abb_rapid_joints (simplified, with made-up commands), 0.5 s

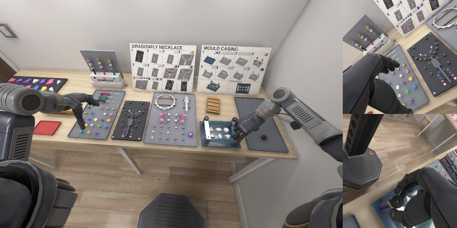R joints 57 71 -91 65 108 -95 -114, 439 -302 84, 0 1 -100, -52 86 1, 28, tips 15 25 124, 24 69 125, 6 68 125, -10 40 66, -21 39 59. L joints 89 53 -62 119 58 -92 9, 404 368 230, 0 0 -100, -100 0 0, 96, tips 15 12 123, 21 -106 124, 4 -106 125, -13 -107 122, -28 -104 102. Torso joints 661. Base. Camera 108 7 664, 60 5 -80, 9 -100 0
T_ROB_R: MoveAbsJ [57.2,71.0,-91.5,64.6,107.9,-95.1,-113.5], v10, fine, tool0;
T_ROB_R: g_MoveTo 28.2;
T_ROB_R: Set_thumb [14.6,25.2,124.3];
T_ROB_R: Set_index [23.6,68.6,125.1];
T_ROB_R: Set_middle [5.9,68.3,125.2];
T_ROB_R: Set_ring [-9.7,40.1,65.8];
T_ROB_R: Set_little [-21.0,39.2,59.4];
T_ROB_L: MoveAbsJ [89.0,53.3,-61.5,118.8,57.6,-92.1,8.7], v10, fine, tool0;
T_ROB_L: g_MoveTo 96.0;
T_ROB_L: Set_thumb [15.1,12.0,123.1];
T_ROB_L: Set_index [21.1,-105.7,124.2];
T_ROB_L: Set_middle [4.0,-106.2,125.3];
T_ROB_L: Set_ring [-12.5,-106.9,121.5];
T_ROB_L: Set_little [-28.1,-104.4,102.2];
Set_torso [660.7];
Set_base [0.0,0.0,0.0];

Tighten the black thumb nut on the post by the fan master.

T_ROB_R: MoveAbsJ [45.2,74.4,-95.3,58.9,101.8,-107.0,-142.2], v100, fine, tool0;
T_ROB_R: Set_thumb [14.8,25.2,124.4];
T_ROB_R: Set_middle [5.9,68.4,125.2];
T_ROB_R: Set_ring [-9.7,40.1,65.9];
T_ROB_R: Set_little [-21.0,39.2,59.1];
T_ROB_L: MoveAbsJ [89.1,53.2,-61.6,119.0,57.6,-92.0,8.7], v10, fine, tool0;
Set_torso [661.5];
